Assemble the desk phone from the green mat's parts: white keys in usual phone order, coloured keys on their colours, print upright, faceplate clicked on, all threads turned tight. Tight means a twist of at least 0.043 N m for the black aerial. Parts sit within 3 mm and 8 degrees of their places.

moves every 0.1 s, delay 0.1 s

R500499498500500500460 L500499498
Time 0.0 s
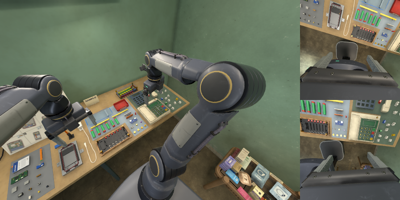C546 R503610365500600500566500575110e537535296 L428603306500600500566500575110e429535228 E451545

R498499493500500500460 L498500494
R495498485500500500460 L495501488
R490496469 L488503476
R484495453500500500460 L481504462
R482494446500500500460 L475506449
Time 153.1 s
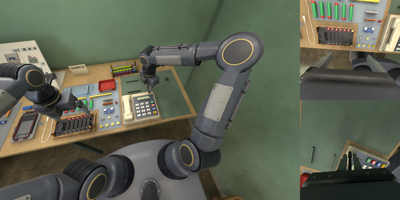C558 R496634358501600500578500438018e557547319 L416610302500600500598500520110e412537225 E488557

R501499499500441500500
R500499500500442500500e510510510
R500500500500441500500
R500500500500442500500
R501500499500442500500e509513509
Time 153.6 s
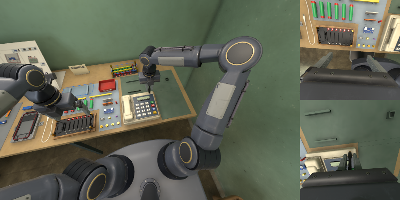C558 R496635358500600501592500538018e562553323 L416610302500600500598500520110e412537225 E488557

R500499499500441500500
R500499499500442500500
R500499499500442500500e508515510
R501500499500442500500
R501500499500441500500
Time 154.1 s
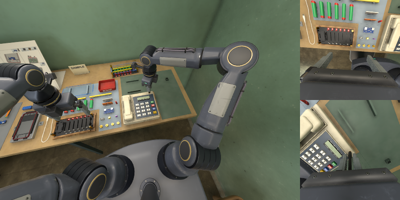C558 R496634358499600500512500599018e567560328 L416610302500600500598500520110e412537225 E488557

R500499499500442500500e507516511
R500500499500442500500
R500500499500442500500
R500499499500443500500e505517509
R501499499500442500500
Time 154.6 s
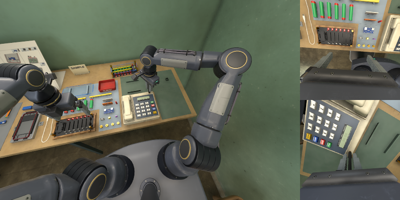C558 R496634358500600499420500560018e570568333 L416610302500600500598500520110e412537225 E488557

R501500499500441500500
R500499499500441500500e503517509
R500500499500444501500
R501500500500456501500
R501500499501470500500
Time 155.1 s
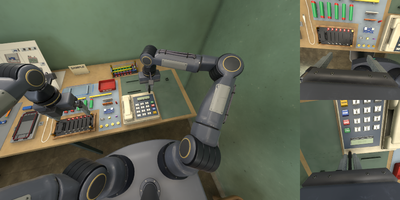C558 R496635358500600499406499467018e572576337 L416610302500600500598500520110e411537225 E488557

R500499499501485500500
R500499499500495500500
hold
hold
R500500499500500500490
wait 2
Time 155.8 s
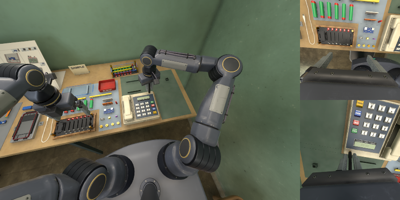C558 R496635358500600499411500454018e571577338 L416610302500600500598500520110e412537225 E488557

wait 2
R501499499
Re500504502
hold
R501499499500504500500
R500499499500524500500
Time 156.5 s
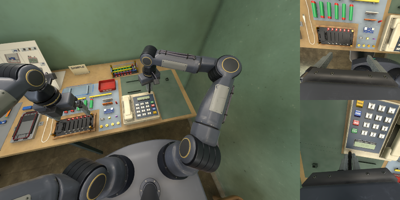C558 R496635358500600499410500455011e572578338 L416610302500600500598500520110e412537225 E488557

R500499499500545500500
R500499499500555500500e498485493
R500499499500558500500
R501499499500559500500e497485492
R501499499500559500500
